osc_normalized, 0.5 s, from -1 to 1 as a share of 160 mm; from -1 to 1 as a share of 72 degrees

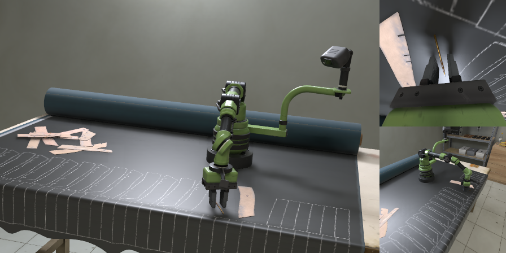R 441 42 15, 0 0 -100, 46 -89 0, 22. Camera 1814 267 602, -94 -22 -25, -25 97 7

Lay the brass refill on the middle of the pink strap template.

[0.000, 0.000, 0.000, 0.000, 0.000, 0.000, 1.00]
